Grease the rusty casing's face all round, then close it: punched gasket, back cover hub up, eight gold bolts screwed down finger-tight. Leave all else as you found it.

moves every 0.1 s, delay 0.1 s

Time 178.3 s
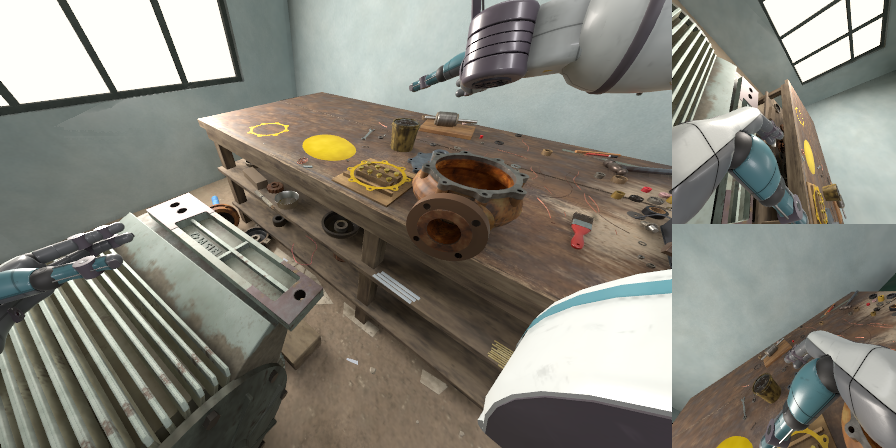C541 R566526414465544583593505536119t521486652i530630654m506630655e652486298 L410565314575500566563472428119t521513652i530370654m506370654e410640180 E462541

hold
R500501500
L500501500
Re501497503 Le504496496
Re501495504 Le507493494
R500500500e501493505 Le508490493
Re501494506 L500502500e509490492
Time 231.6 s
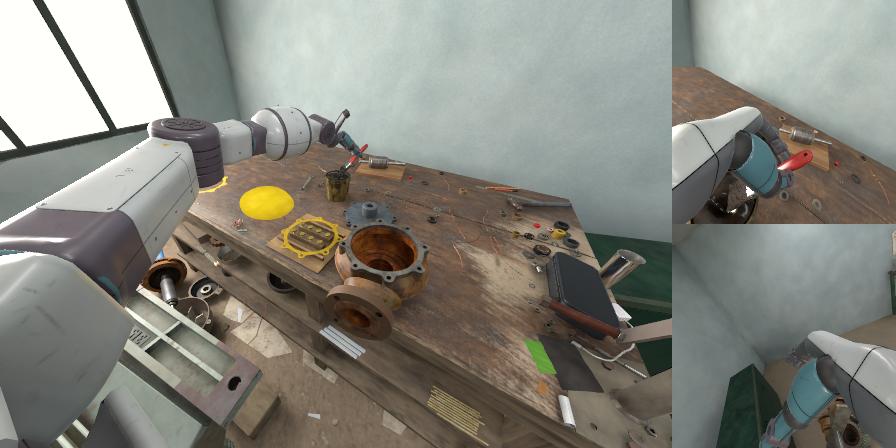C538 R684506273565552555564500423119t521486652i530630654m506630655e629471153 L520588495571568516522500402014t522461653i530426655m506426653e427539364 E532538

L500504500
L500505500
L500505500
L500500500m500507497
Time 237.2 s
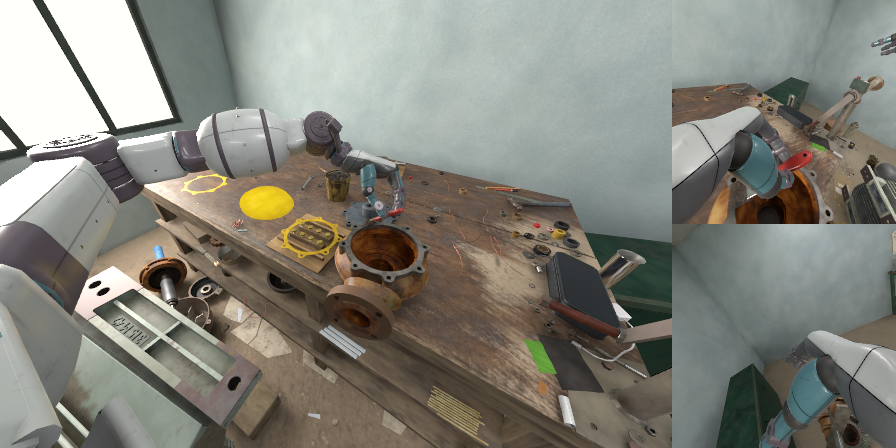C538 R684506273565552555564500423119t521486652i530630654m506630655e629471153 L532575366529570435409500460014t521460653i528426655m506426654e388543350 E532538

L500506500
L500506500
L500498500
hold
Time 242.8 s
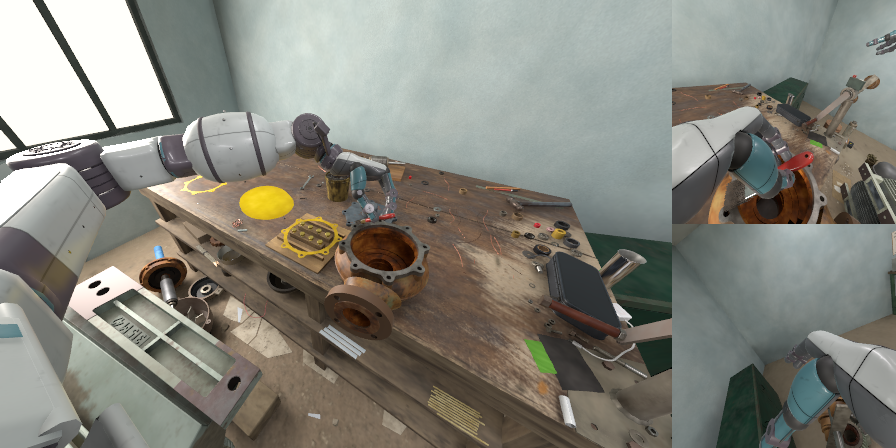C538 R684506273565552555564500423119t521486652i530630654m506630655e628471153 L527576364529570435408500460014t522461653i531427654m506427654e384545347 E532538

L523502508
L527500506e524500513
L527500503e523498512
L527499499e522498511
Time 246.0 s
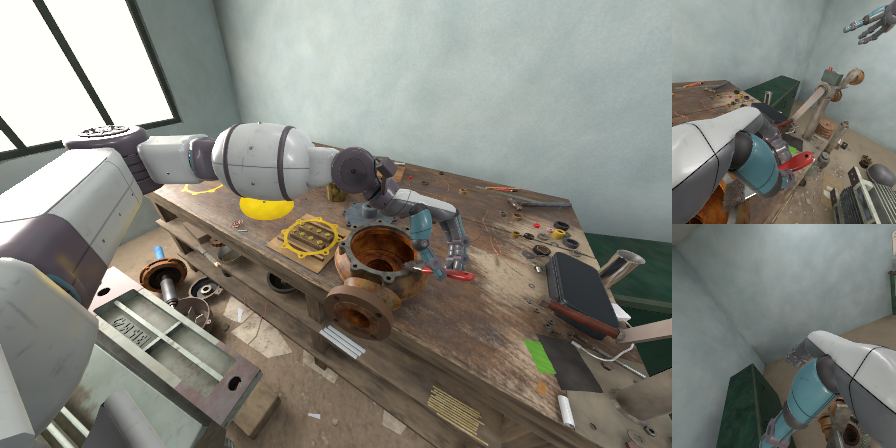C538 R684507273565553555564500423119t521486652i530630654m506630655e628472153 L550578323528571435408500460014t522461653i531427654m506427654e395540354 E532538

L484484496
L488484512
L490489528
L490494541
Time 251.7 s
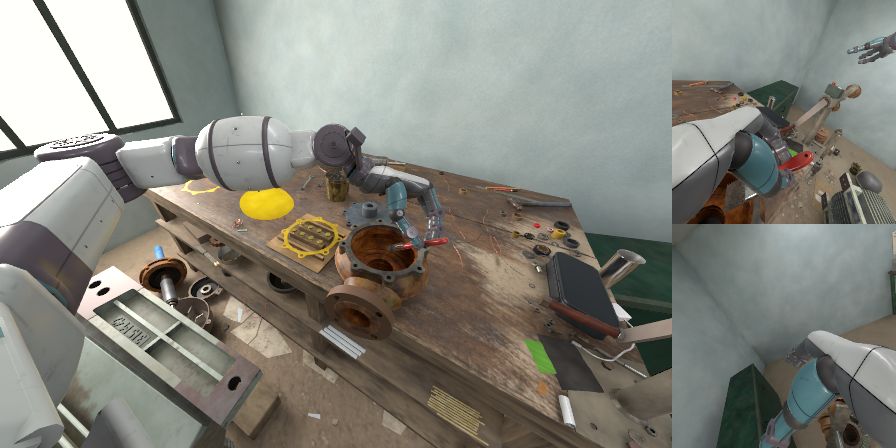C538 R684506273565552555564500423119t521486652i530630654m506630655e629471153 L541570341531563429408500460014t522461653i530427654m506426654e387544349 E532538

L476500541
L476500540e492499495
L478501537
L481503531500500501500
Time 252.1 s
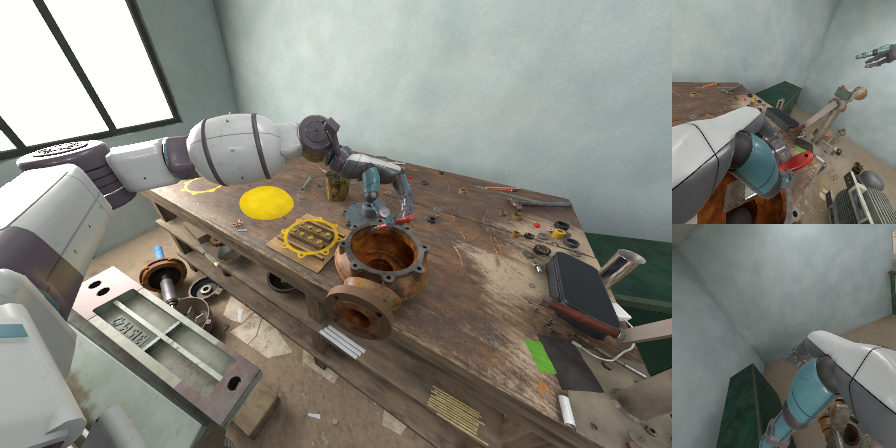C538 R684506273565552555564500423119t521486652i530630654m506630655e629471153 L530570357531563429408501460014t522461653i530427654m506426654e383545347 E532538

L488508520
L495511510
L499513503
L503512501
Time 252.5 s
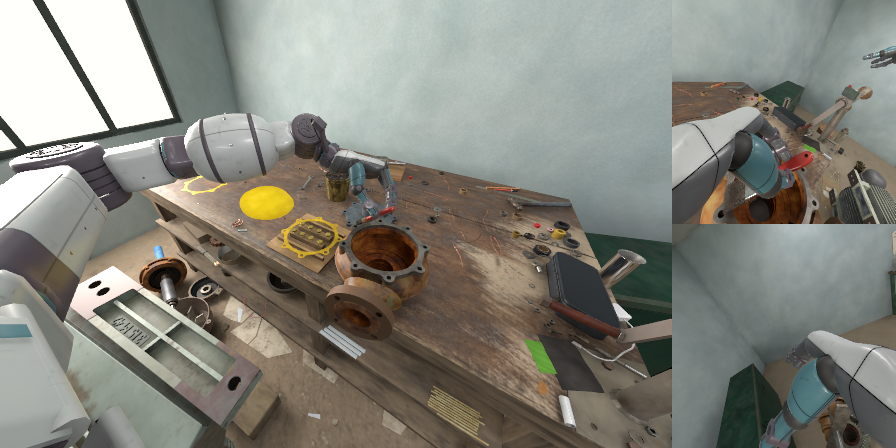C538 R684506273565552555564500423119t521486652i530630654m506630655e629471153 L526573364531563429408500460014t522461653i530427654m506426654e383546346 E532538

L510508504
L519504507
L524501509
L527501506e523498513
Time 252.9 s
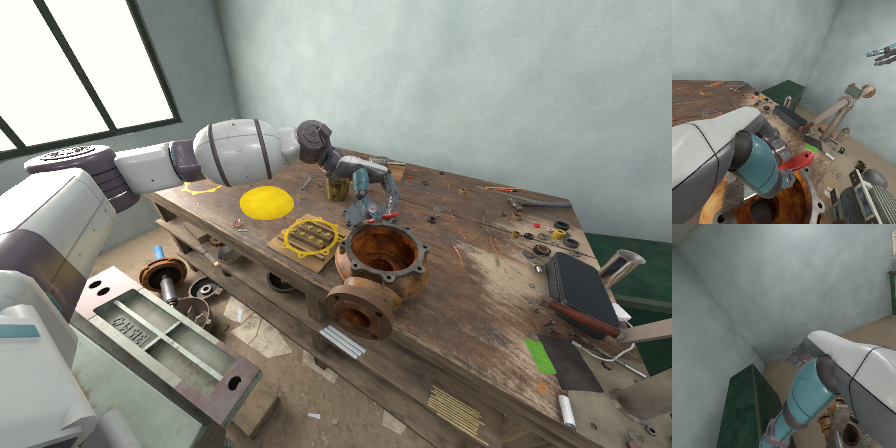C538 R684506273565552555564500423119t521486652i530630654m506630655e629471153 L531576366531564429408500460014t522461653i530427654m506427654e389548350 E532538

L527500503
L527500499
L525500496
L525500493
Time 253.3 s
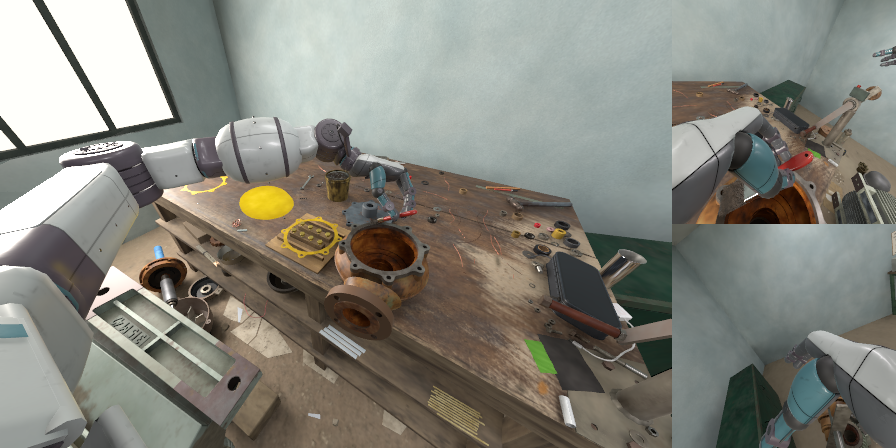C538 R684506273565552554564500423119t521486652i530630654m506630655e628471153 L541576367531564429408499460014t523461653i530426654m506428654e397548354 E532538

L525500491
L524500489
L522500485e512496505
L519500482
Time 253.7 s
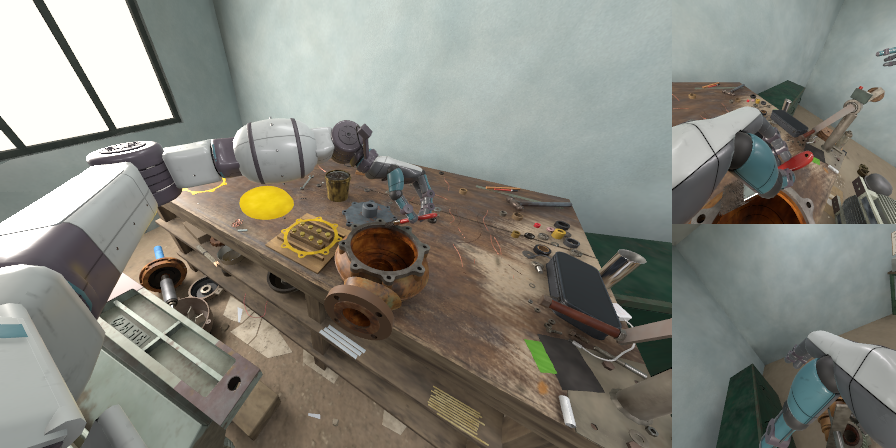C538 R684506273565552554564500423119t521486652i530630654m506630655e628471153 L551576364530564429408499460014t523461653i530426654m506427654e404548357 E532538

L517499480
L515501480
L513500478
L511501476
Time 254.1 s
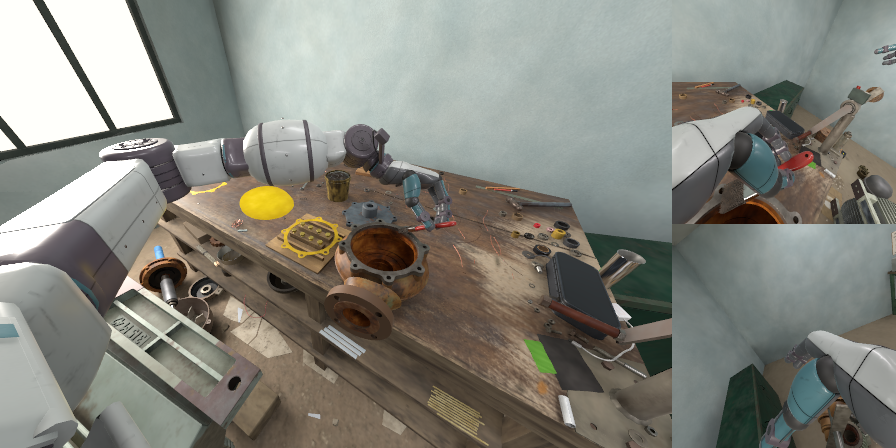C538 R684506273565552554564500423119t521486652i530630654m506630655e629471153 L558576356530564429408499460014t523461653i530426654m506427654e408547359 E532538

L507500474e502494501
L504500474500500499500
L501499474
L499501474
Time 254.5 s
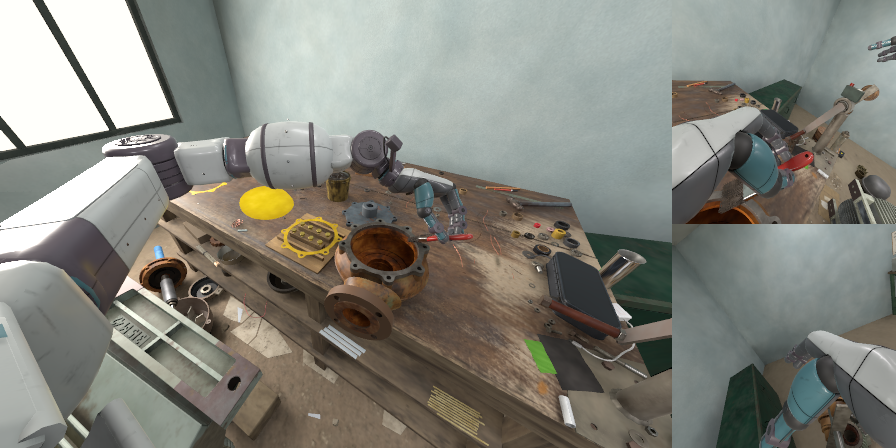C538 R684506273565552555564500423119t521486652i530630654m506630655e628471153 L561576345531564429408500460014t523461653i530426654m506427654e408545359 E532538

L496501474
L493501475
L490500476e488494496
L488500478
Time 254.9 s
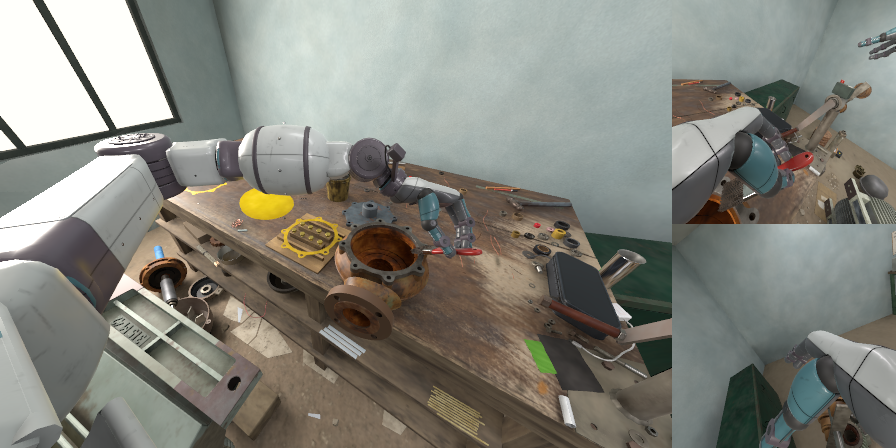C538 R684506273565552555564500423119t521486652i530630654m506630655e628471153 L560577335531564430408500460014t522460653i530426654m506427654e404544358 E532538

L491499486
hold
hold
hold
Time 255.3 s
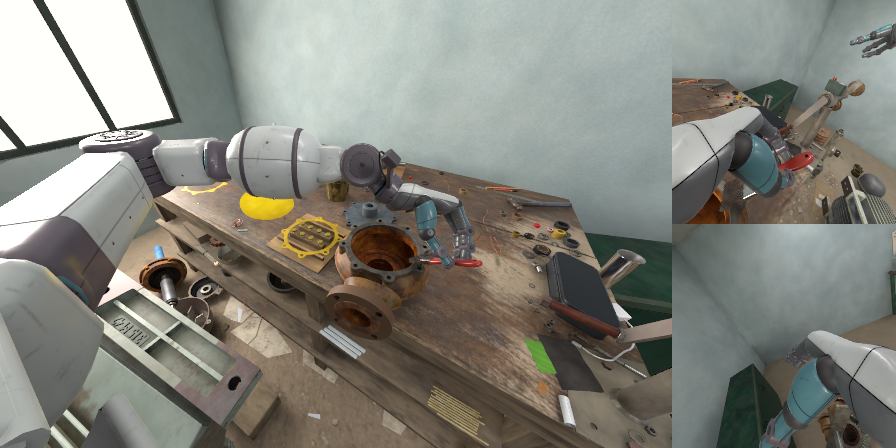C538 R684506273565552555564500423119t521486652i530630654m506630655e629471153 L557576330531564430408500460014t522460653i530426654m506426654e402543357 E532538

hold
L493500493
L485501485
L479501482
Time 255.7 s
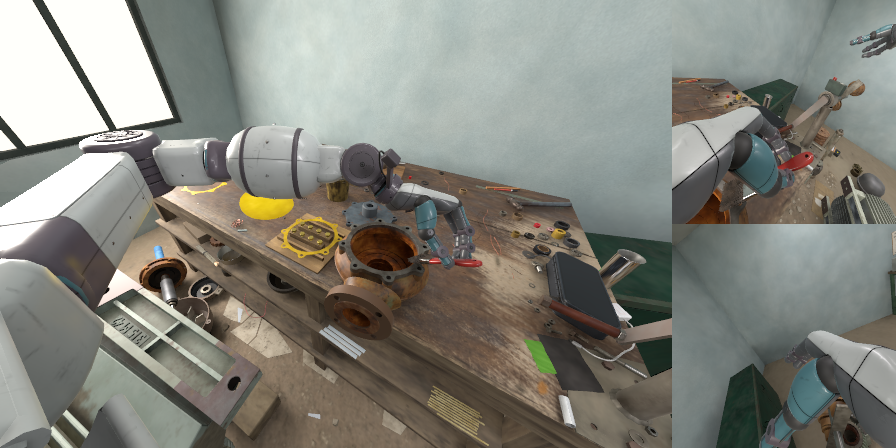C538 R684506273565553555564500423119t521486652i530630654m506630655e628471153 L555576328531564429408500460014t522460653i530426654m506426654e399543355 E532538

L478500484
L478496488e480495490
L481491491
L488479496
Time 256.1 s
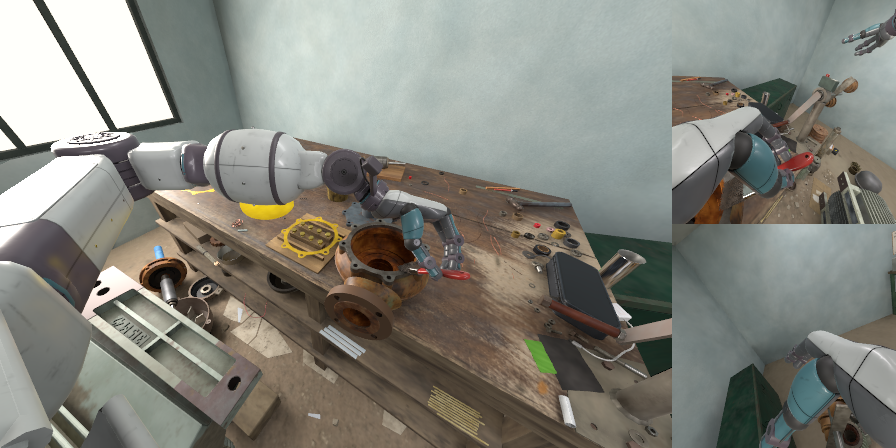C538 R684506273565552555564500423119t521486652i530630654m506630655e629472153 L547575322531564430408500460014t522460653i530426654m506426654e391541351 E532538

L495468499
L499466500
L501472500
L501484500
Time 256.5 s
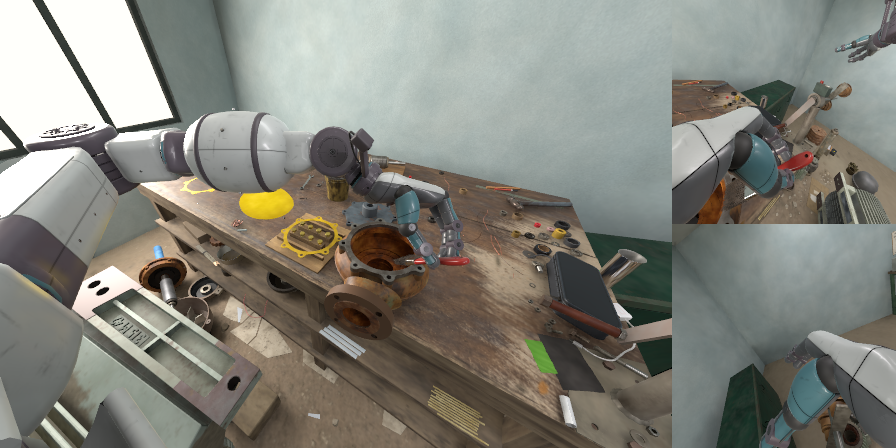C538 R683506273565552555564500423119t521486652i530630654m506630655e628471153 L544563321531564429408500460014t522460653i530426654m506426654e390537351 E532538

hold
hold
hold
L498502511t505473490m500506498e499499499
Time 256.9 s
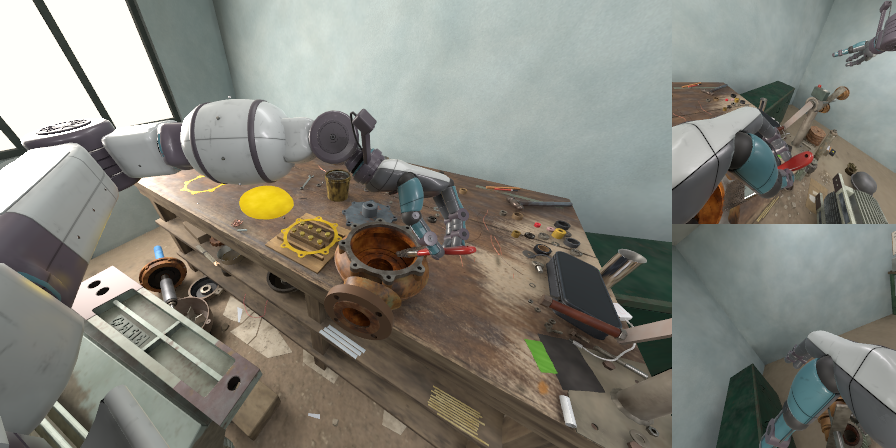C538 R684506273565552555564500423119t521486652i530630654m506630655e628471153 L544561321531563429408500460014t522460653i530426654m506426654e390537351 E532538

L495505523e495500497
L492508536e495506497
L491509543e497509498
L490511547e496510498
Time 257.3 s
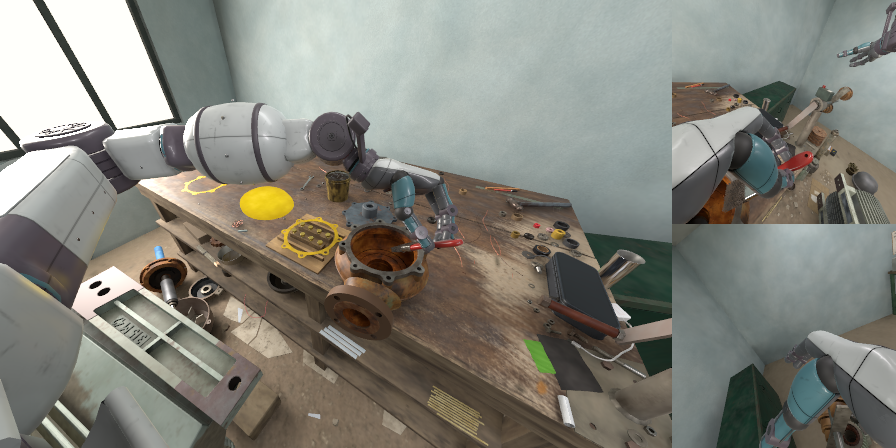C538 R684506273565552555564500423119t521486652i530630654m506630655e629472153 L542563332531563429408500460014t522460653i530426654m506426655e388539350 E532538

L491507548
L490510547
L491512546500500501500
L491509545
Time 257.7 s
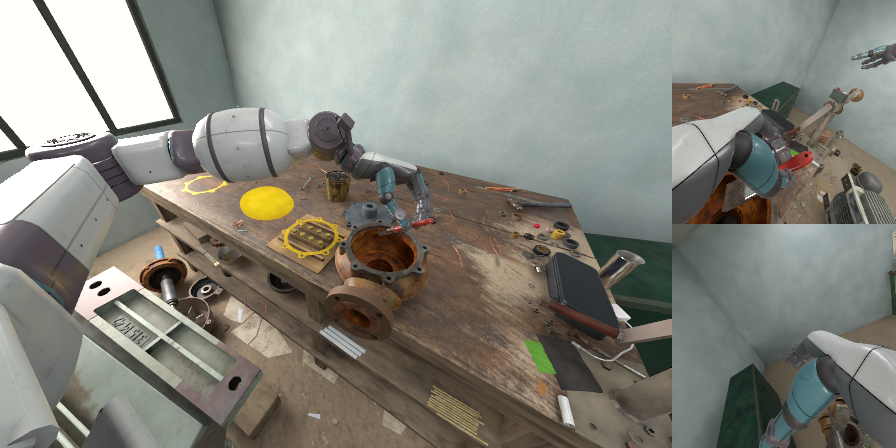C538 R684507273565552555564500423119t521486652i530630654m506630655e629472153 L538568351531563429408500460014t522460653i530426654m506426655e388544350 E532538

L492510542
L494512530e503503502
L497514517
L499514506
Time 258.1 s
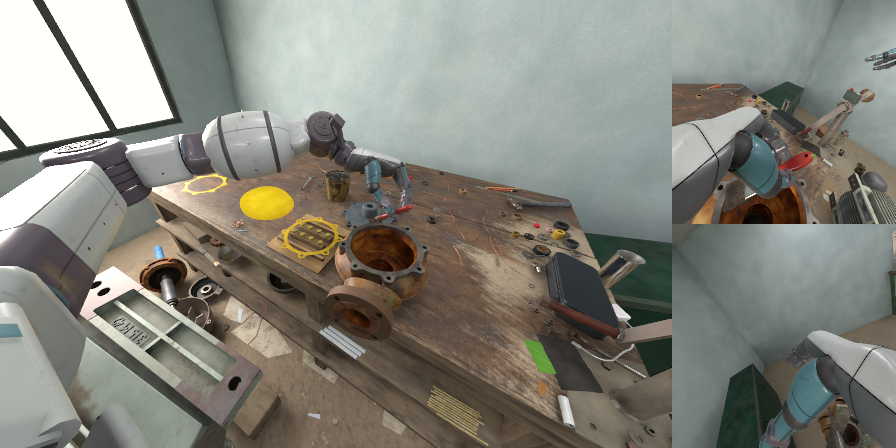C538 R684506273565553555564500423119t521486652i530630654m506630655e629472153 L535572366531563429408500460014t522460653i530426654m506426655e390545351 E532538

L500512502
L504510500
L507506500
L510503500
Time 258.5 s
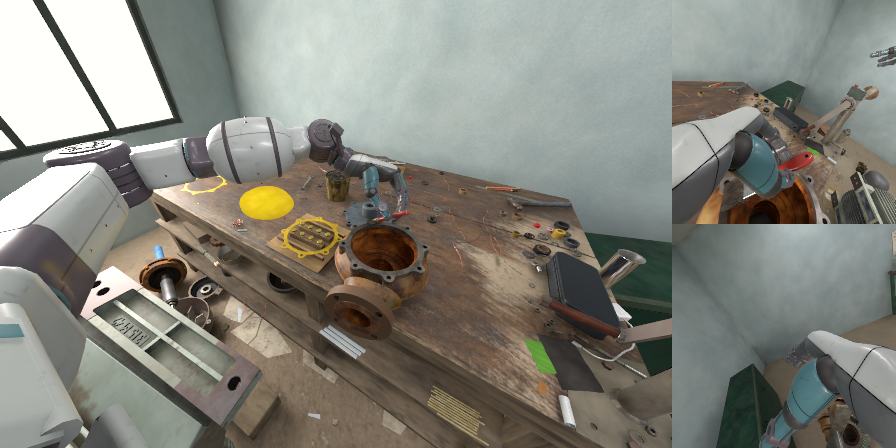C538 R684506273565552555564500423119t521486652i530630654m506630655e629471153 L536576367531564429408500460014t522461653i530426654m506427654e392547352 E532538

L511501500
L512500500
L512500499
L512500499
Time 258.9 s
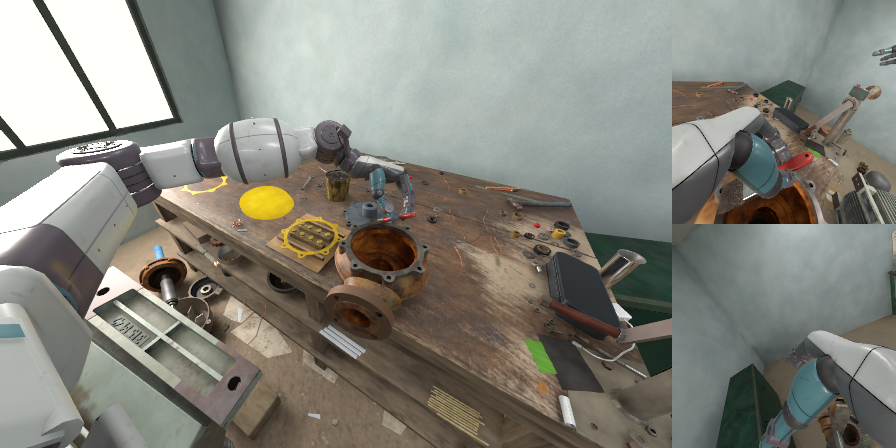C538 R684506273565552554564500423119t521486652i530630654m506630655e628471153 L540577367531564429408500460013t523461653i530426654m506428654e395547353 E532538

L512500498
L512500497e509497504
L512500497
L511500496
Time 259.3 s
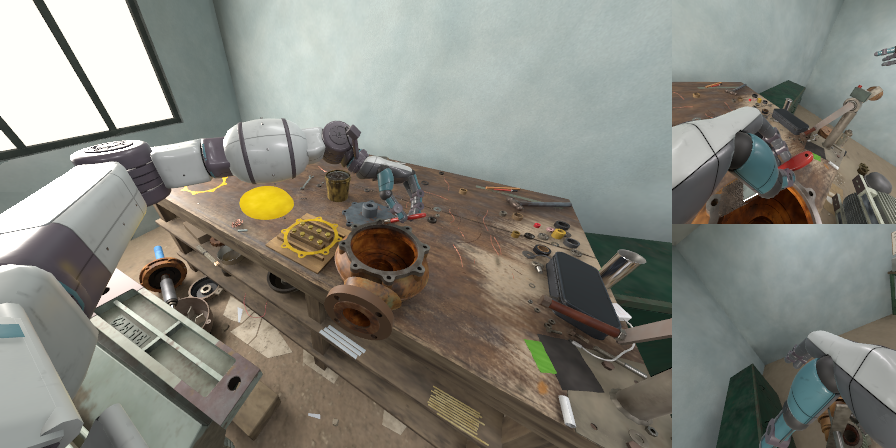C538 R684506273565552554564500423119t521486652i530630654m506630655e629471153 L545577366531564429408500460013t523461653i530426654m506428654e399546355 E532538

L511501495
L511500495
L510500495t502472490m500503498
L510500494
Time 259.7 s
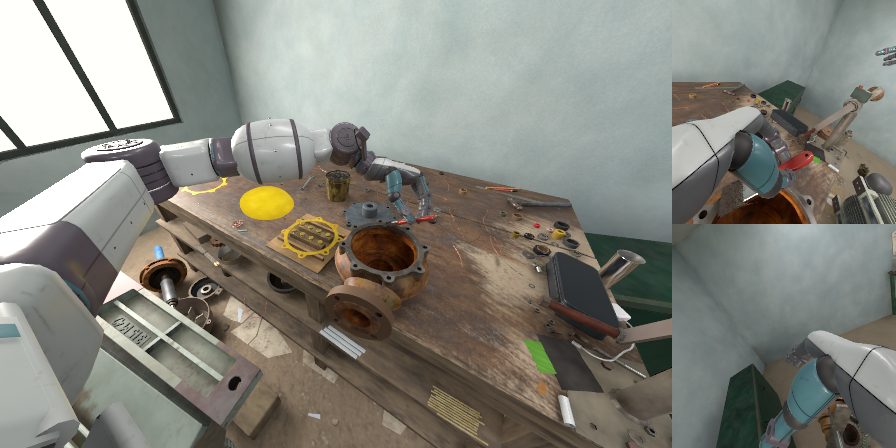C538 R684507273565552554564500423119t521486652i530630654m506630655e629471153 L549577365531564429408500460013t523461653i530426654m506428654e402547357 E532538

L510500493
L509500493
L509501493
L509500493
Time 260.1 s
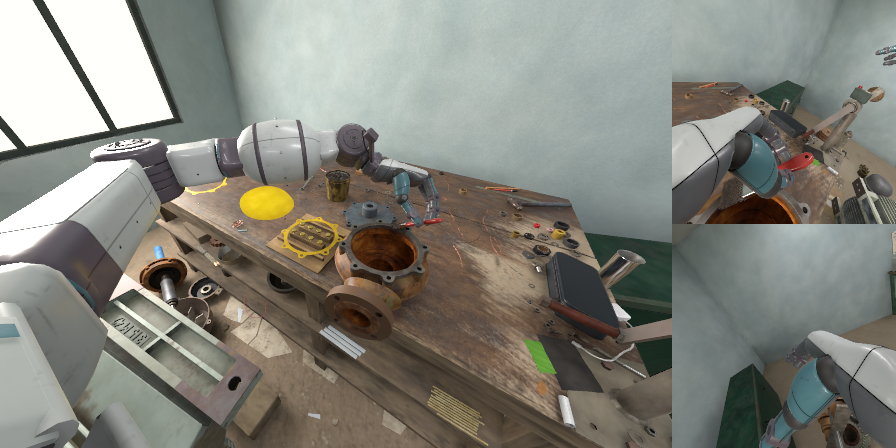C538 R684507273565552554564500423119t521486652i530630654m506630655e629471153 L553577362531564429408500460014t521460653i530426654m506426654e405547358 E532538

L508500492e504495502
L508500491
L507501490
L507500490
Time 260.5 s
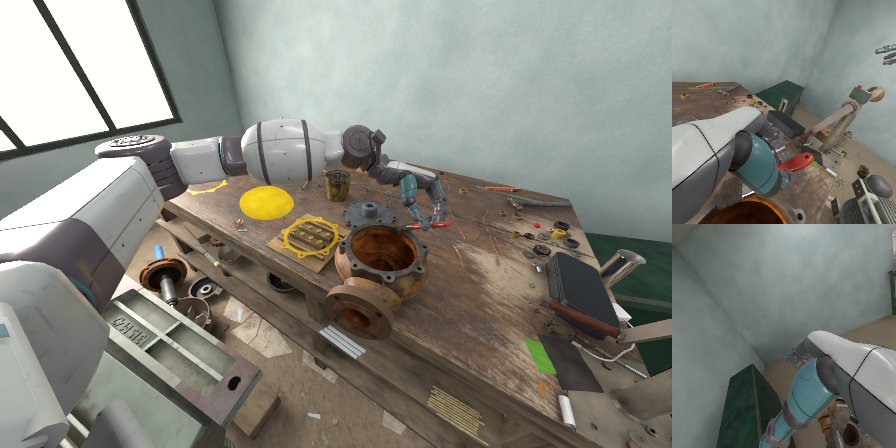C538 R684506273565552554564500423119t521486652i530630654m506630655e628471153 L557577358531564429408500460014t521460653i530426654m506426654e407545358 E532538

L506500490
L506500490
L506501490
L505501489
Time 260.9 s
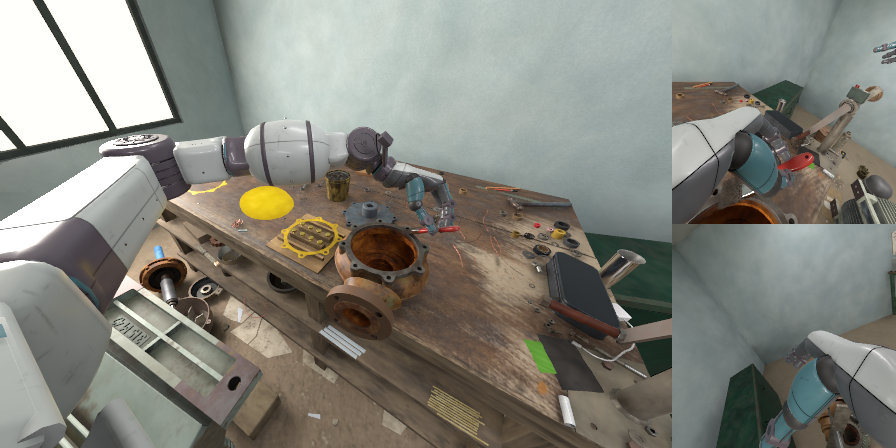C538 R684506273565552555564500423119t521486652i530630654m506630655e629471153 L559577354531564429408500460014t521460653i530426654m506426654e408545359 E532538

L504500489t505473490m500506498
L504500489
L503500489
L503500489
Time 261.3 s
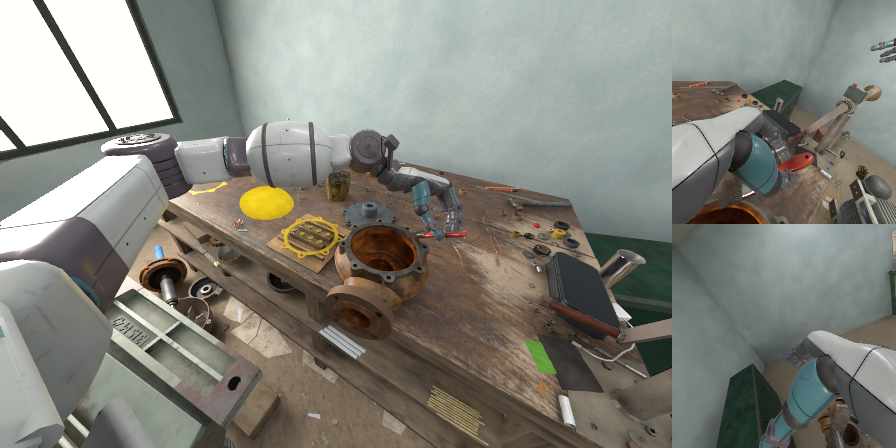C538 R684506273565552555564500423119t521486652i530630654m506630655e629471153 L561577350531564429408500460014t521460653i530426654m506426654e409545359 E532538

L502500489
L501500488
L500500488e499495500
L500500489
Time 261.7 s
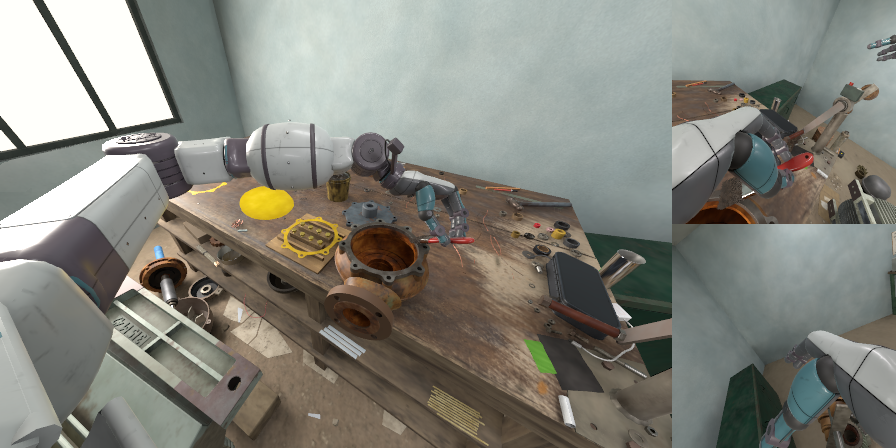C538 R684506273565552555564500423119t521486652i530630654m506630655e628472153 L562577345531564429408500460014t522460653i530426654m506426654e408544359 E532538

L500500488
L499500488
L499501489
L498501488
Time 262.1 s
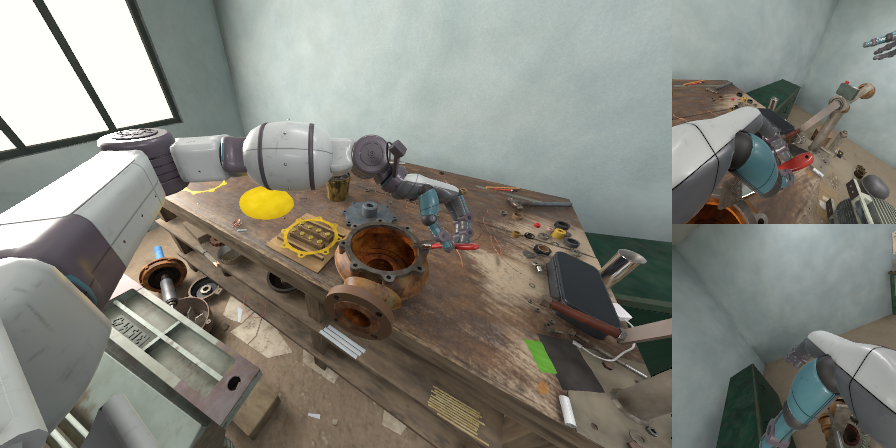C538 R684506273565552555564500423119t521486652i530630654m506630655e628471153 L561577341531564429408500460014t522460653i530426654m506426654e407543359 E532538

L498500488
L497500489
L496500489
L495500489
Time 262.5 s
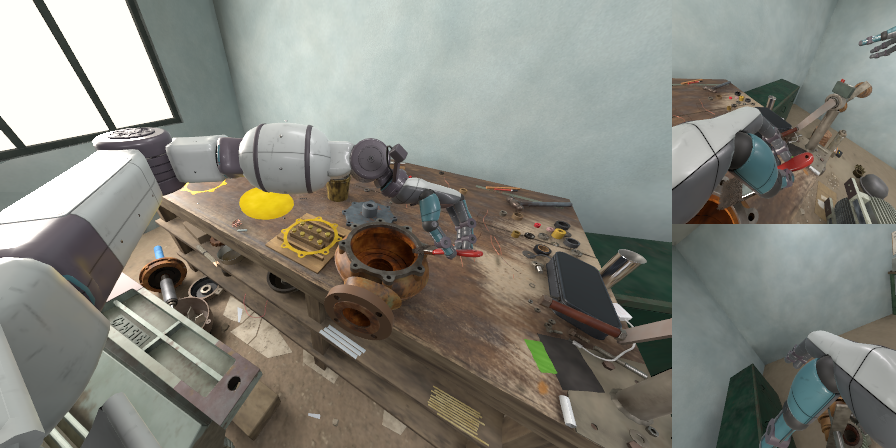C538 R684506273565552555564500423119t521486652i530630654m506630655e628471153 L561577336531564429408500460014t522460653i530427654m506426654e406542358 E532538

L495500489
L495500490
L494500490e495496498
L493500490e493496497
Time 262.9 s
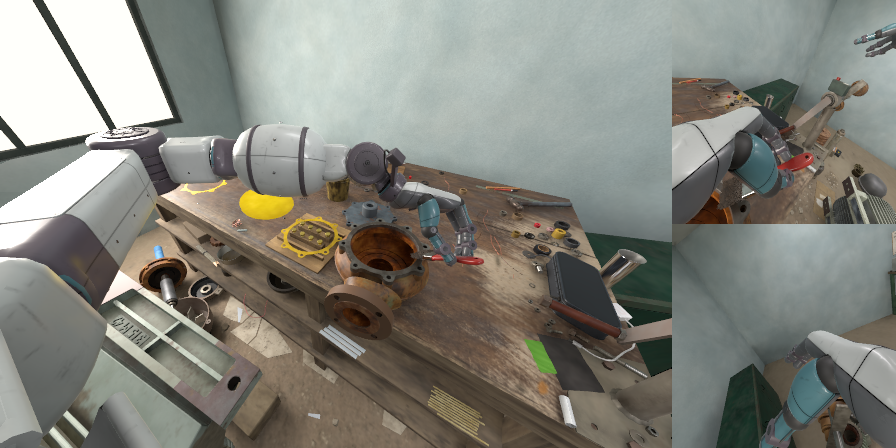C538 R684506273565552555564500423119t521486652i530630654m506630655e628471153 L559577332531564429408500460014t522460653i530426654m506426654e404541357 E532538

L493501491e493498497
L493500491e493499497
L492502491e492500497
L492500492e492499497
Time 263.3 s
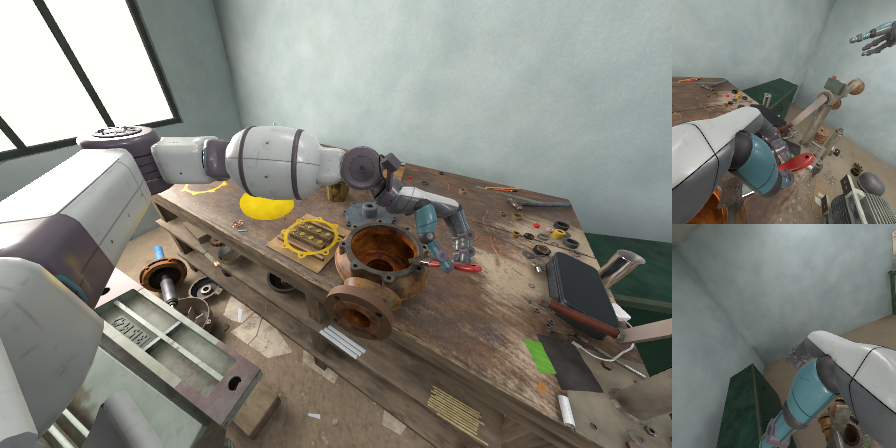C538 R684507273565552555564500423119t521486652i530630654m506630655e629471153 L556578328531564429408500460014t521460653i530427654m506426654e401541356 E532538

L491501492
L491500493
L490499493
L490500493
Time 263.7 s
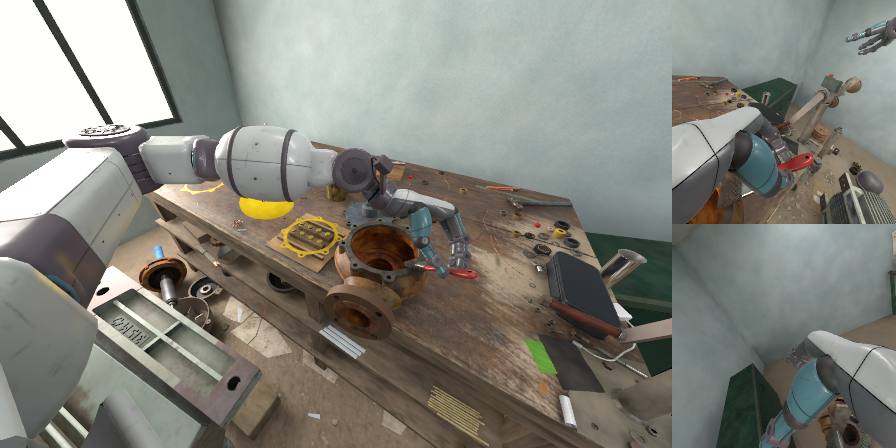C538 R684506273565552555564500423119t521486652i530630654m506630655e628471153 L552577325531564430408500460014t521460653i530427654m506426654e397540355 E532538

L490499494
L492494495
L493489497
L496491498t506473490
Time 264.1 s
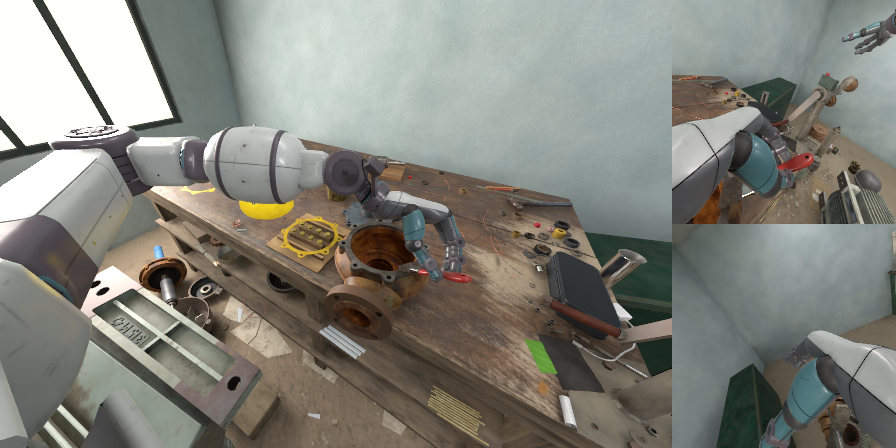C538 R684506273565552555564500423119t521486652i530630654m506630655e628471153 L548575322531564429408500460014t521460653i530426654m506426654e393539353 E532538

hold
hold
hold
L494494511
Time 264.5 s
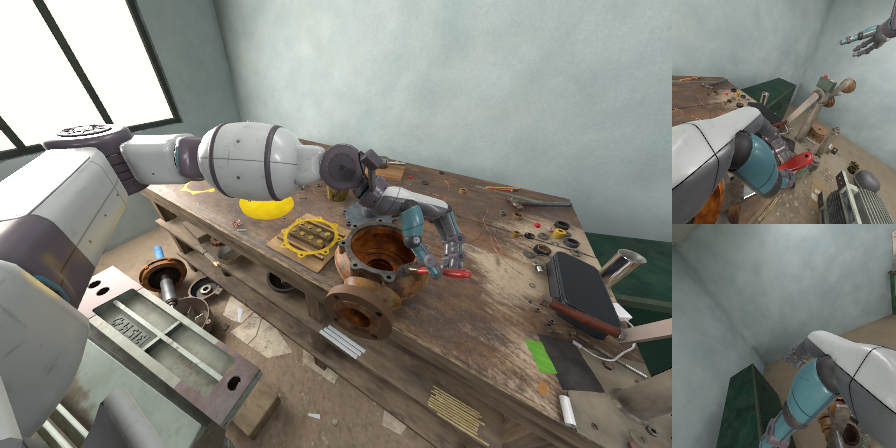C538 R684506273565552555564500423119t521486652i530630654m506630655e628471153 L548574322531564429408500460014t522460653i530426654m506426654e393539353 E532538

L486489523e487498493
L478490534e479500489
L474496538e479503488
L473501541e482506489
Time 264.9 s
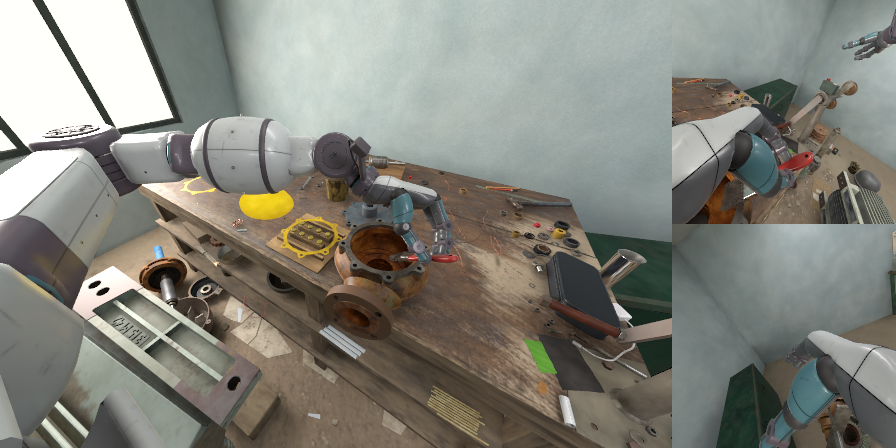C538 R684506273565552555564500423119t521486652i530630654m506630655e628471153 L541571332531564429408500460014t522460653i530426654m506426654e386540349 E532538

L474501541e484505490
L474501541e486504491
L475500541e489502493
L475501539e491502494
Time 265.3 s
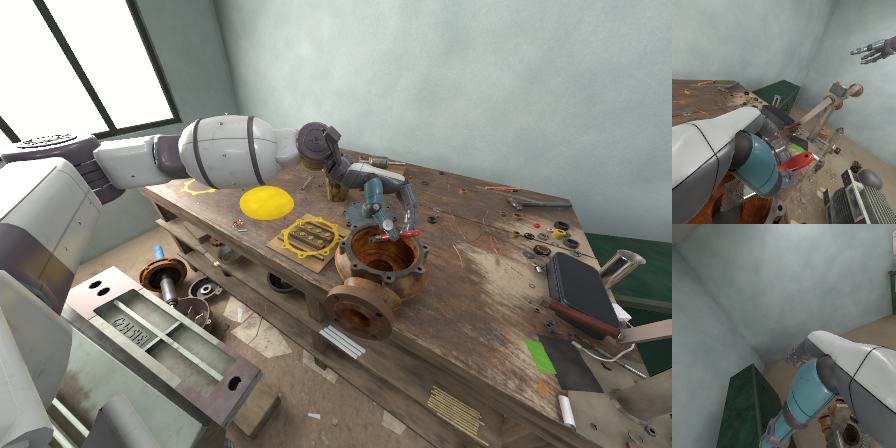C538 R684507273565552555564500423119t521486652i530630654m506630655e629472153 L530572348531564429408500460014t522460653i530426654m506426654e380542345 E532538

L478501534e494502496
L485506523e496503497
L493510512e499503499
L498508504
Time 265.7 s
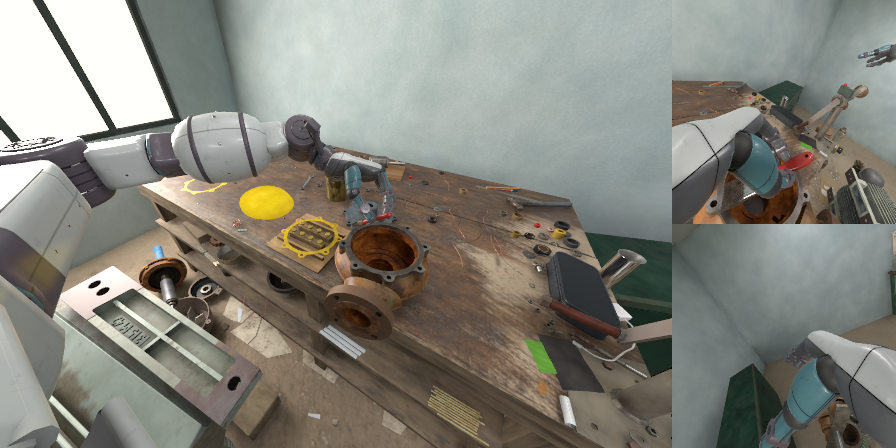C538 R684506273565552555564500423119t521486652i530630654m506630655e629471153 L523573360531563429408500460014t522460653i530426654m506426654e378543344 E532538

hold
hold
hold
hold
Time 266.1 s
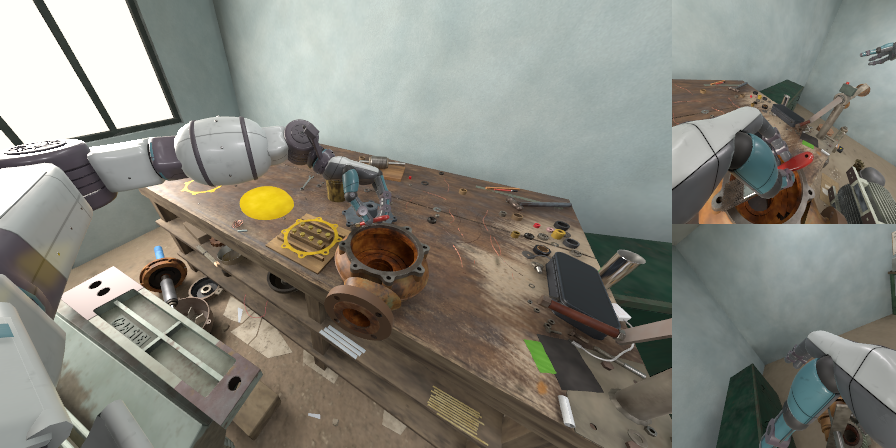C538 R684507273565552555564500423119t521486652i530630654m506630655e629471153 L522575361531564429408500460014t522460653i530426654m506426654e378543344 E532538

L500505499
L501509498
L499509497
L497506496
L495503494
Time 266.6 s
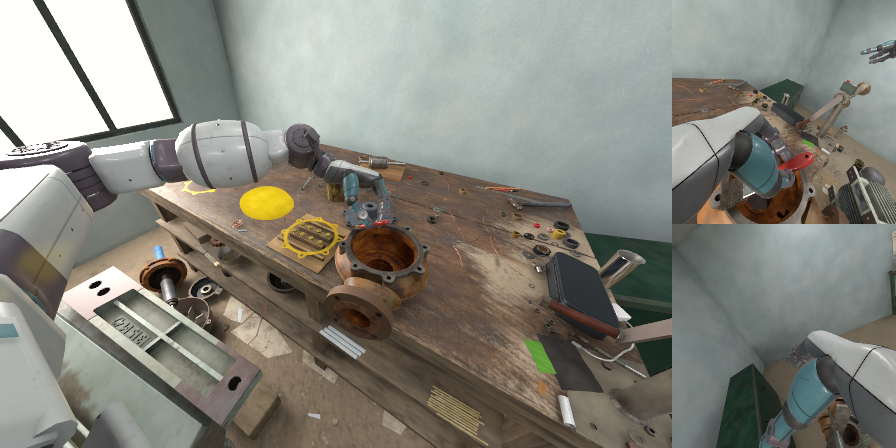C538 R684507273565552555564500423119t521486652i530630654m506630655e629471153 L522577360531564429408500460014t522460653i530427654m506426654e378544343 E532538

L494502493
L493500492
L494500492
L494500491
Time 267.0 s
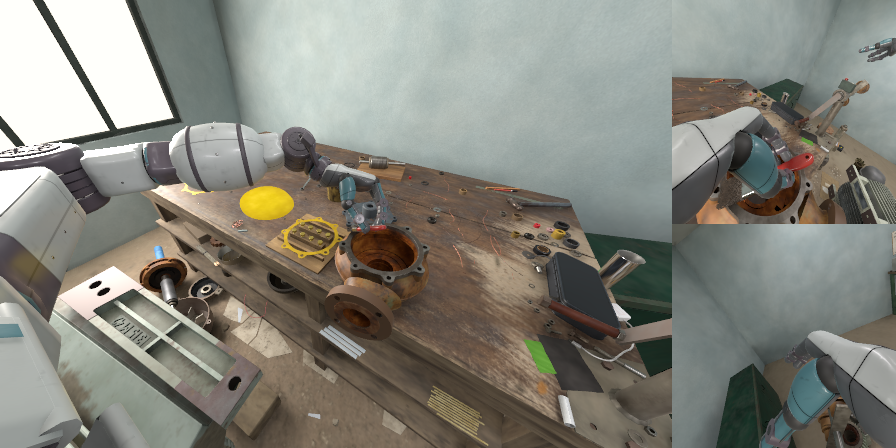C538 R684507273565552555564500423119t521486652i530630654m506630655e629472153 L520578357531564430408500460014t522460653i530427654m506426654e375544341 E532538

L495501491
L495501491
L495500491
L495500490
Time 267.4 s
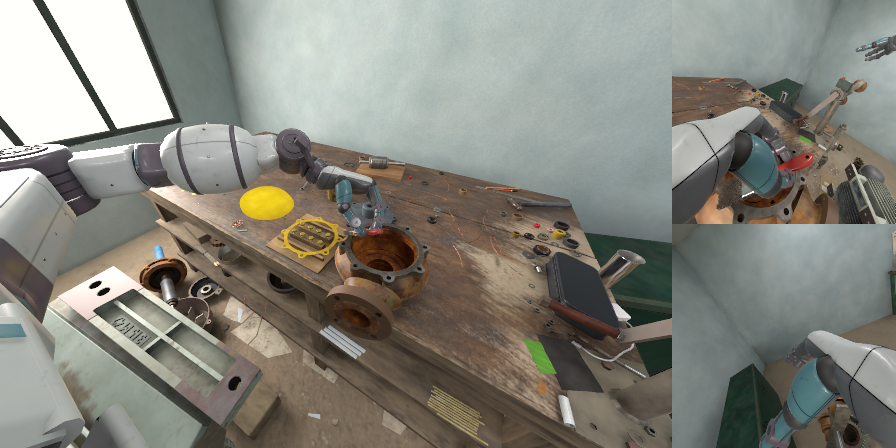C538 R684507273565552555564500423119t521486652i530630654m506630655e629472153 L518578353531564430408500460014t522460653i530427654m506426654e372544339 E532538

L496500490
L497501490
L497501490
L498500490
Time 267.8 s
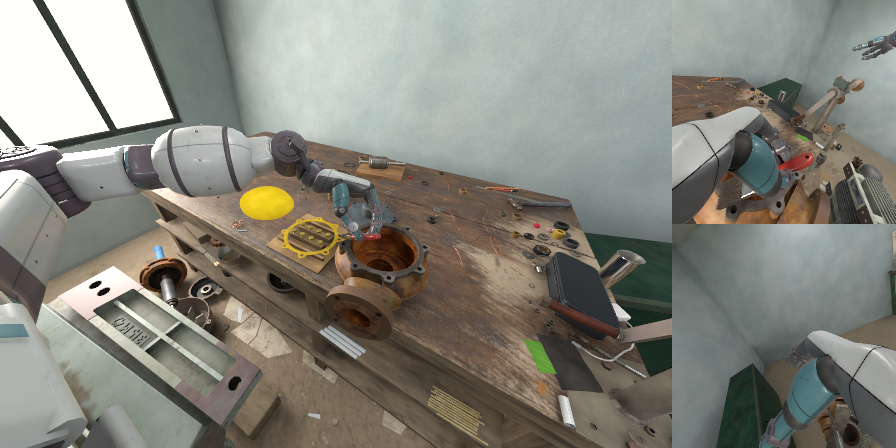C538 R684507273565552555564500423119t521486652i530630654m506630655e629472153 L516578349531564430408500460014t522460653i530427654m506426654e370544337 E532538

L498500490
L498500490
L499501490
L500500489
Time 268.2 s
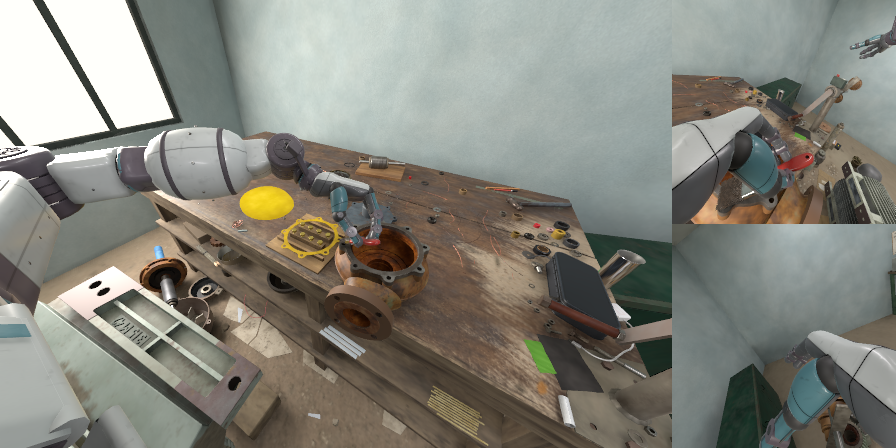C538 R684507273565552555564500423119t521486652i530630654m506630655e629471153 L515578345531564430408500460014t522460653i530426654m506427654e368544336 E532538

L500500489
L500500490
L500500490
L501500490
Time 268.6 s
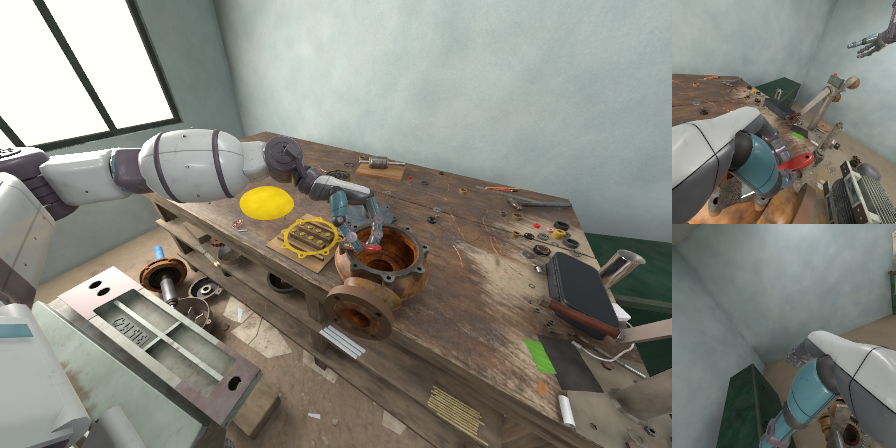C538 R684507273565552555564500423119t521486652i530630654m506630655e629471153 L515578341531564430408500460014t522460653i530426654m506427654e367544335 E532538

L502500490
L502500490e500495500
L503500490e500497500
L503500490e500499500
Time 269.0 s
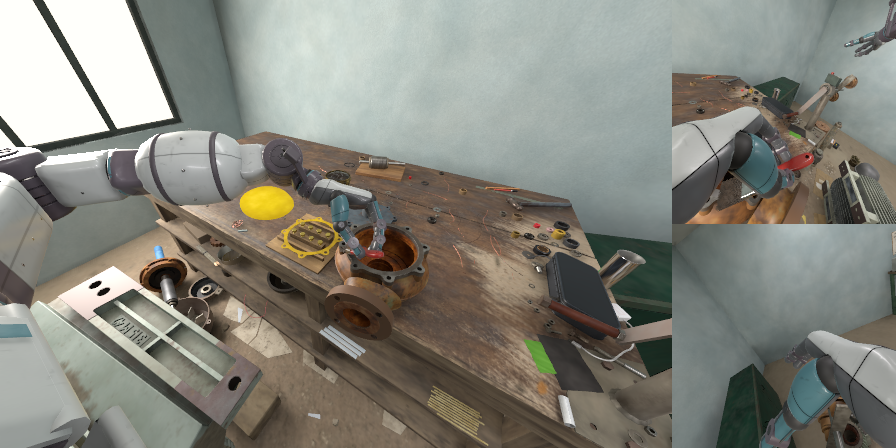C538 R684506273565552555564500423119t521486652i530630654m506630655e629471153 L516578337531564430408500460014t522460653i530426654m506427654e367542334 E532538

L503501490
L503501490
L504500491
L505500491
